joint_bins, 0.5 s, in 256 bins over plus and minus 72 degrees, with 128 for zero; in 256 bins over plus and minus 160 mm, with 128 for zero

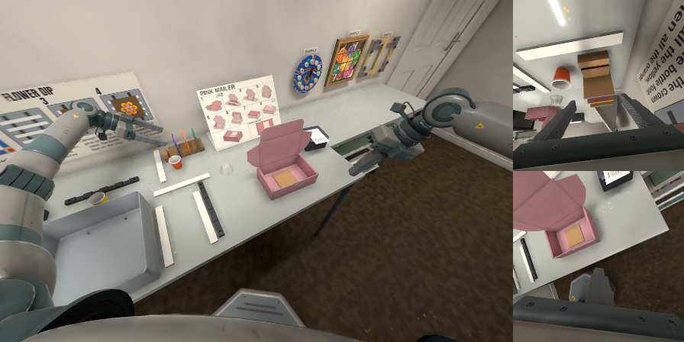R joints 84 63 -78 116 -82 78 -128, 547 -272 988, 9 34 -94, 3 -94 -34, 0. L joints 58 57 -45 53 -65 75 -73, 734 520 929, 43 -64 -63, 83 56 0, 108. Torso joints 691. Base. Camera 134 9 1414, 66 7 -75, 11 -99 0

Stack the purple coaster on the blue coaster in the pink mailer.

128 128 128 128 128 128 128 0 128 127 128 127 128 128 127 215 128 128 128 128
